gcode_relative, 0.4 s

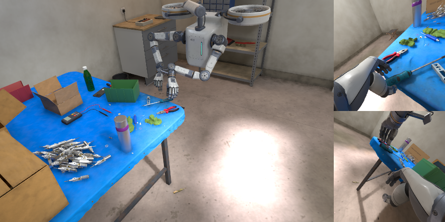R 291 -239 730, 30 18 -94, 82 46 35, 30, tips 15 24 124, 23 69 125, 6 69 125, -10 40 66, -21 39 59. L 448 -35 802, 34 -7 -94, -59 -80 -15, 46, tips 15 -17 124, 21 -77 125, 4 -77 125, -13 -78 122, -28 -80 109. Camera 1585 867 1658, -64 -52 -56, -59 80 -8

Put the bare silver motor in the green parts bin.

T1 G91 G1 X0.0 Y0.0 Z0.0 A0.0 B0.0 C0.0 S30.3
T2 G91 G1 X6.8 Y-1.0 Z-17.2 A0.0 B0.0 C0.0 S45.9
